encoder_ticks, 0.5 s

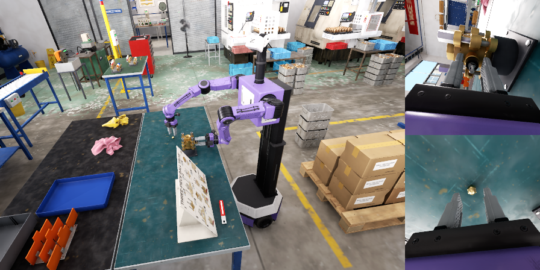R joints 89 18 62 42 -45 -84 -1, 660 -218 54, 0 0 -100, -73 69 0, 40. L joints 94 -3 31 106 -46 123 16, 511 14 91, 99 -16 0, 0 0 -100, 34. Torso joints 819. Base. Camera 734 1254 982, -18 -81 -55, -97 25 -6
3058,2247,2752,2530,1540,1095,2035,40,3119,2009,2400,3254,1526,3450,2229,34,819,0,0,2048

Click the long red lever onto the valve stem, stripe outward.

3059,2248,2752,2530,1540,1095,2035,40,3129,1975,2378,3302,1499,3542,2203,34,819,0,0,2048
